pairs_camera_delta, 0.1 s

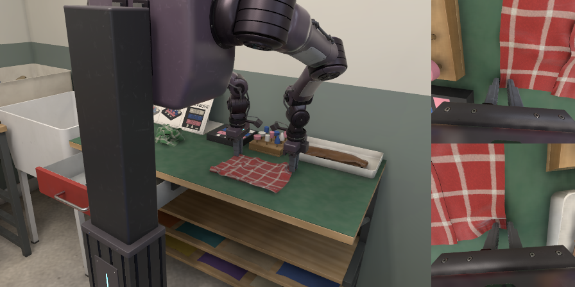R 289 88 1298, 4 88 47, 55 -41 73, 16. L 91 34 1417, 4 88 47, -55 41 -73, 16. Base. Camera 1404, 2 -92 -38

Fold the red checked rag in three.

R: position x=-2 y=+2 z=-4 rotation rx=+4.4 ry=+1.4 rz=-3.0 grip=-3 | L: position x=-3 y=+2 z=-3 rotation rx=+4.7 ry=+1.2 rz=-2.6 grip=-3 | base forward=+0 left=+0 turn_left=+0.0
